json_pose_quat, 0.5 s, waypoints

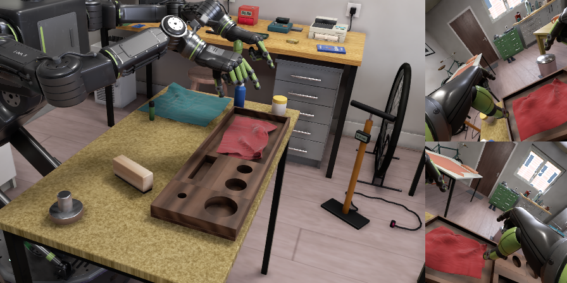R 644 11 187, 39 17 -90, 92 0 40, 59, tips 15 -4 124, 15 97 126, 6 43 74, -10 40 66, -21 39 59. L 640 189 188, 39 -17 -90, -92 -1 -40, 59, tips 15 4 125, 15 -98 126, 6 -44 74, -10 -40 66, -21 -40 59. Base. Camera 907 -944 574, -28 83 -48, 94 35 5
{"right": {"position": [0.644, 0.011, 0.187], "rotation": [0.081, 0.678, 0.702, 0.203], "gripper": 0.059, "thumb": [0.015, -0.004, 0.124], "index": [0.015, 0.097, 0.126], "middle": [0.006, 0.043, 0.074], "ring": [-0.010, 0.040, 0.066], "little": [-0.021, 0.039, 0.059]}, "left": {"position": [0.640, 0.189, 0.188], "rotation": [0.085, -0.682, 0.698, -0.201], "gripper": 0.059, "thumb": [0.015, 0.004, 0.125], "index": [0.015, -0.098, 0.126], "middle": [0.006, -0.044, 0.074], "ring": [-0.010, -0.040, 0.066], "little": [-0.021, -0.040, 0.059]}, "base": [0.000, 0.000, 0.000]}

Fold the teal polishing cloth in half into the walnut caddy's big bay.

{"right": {"position": [0.494, 0.072, 0.180], "rotation": [0.030, 0.705, 0.699, 0.114]}, "left": {"position": [0.491, 0.262, 0.180], "rotation": [0.030, -0.690, 0.714, -0.113], "thumb": [0.015, 0.003, 0.125], "index": [0.015, -0.097, 0.126], "ring": [-0.010, -0.041, 0.065]}}
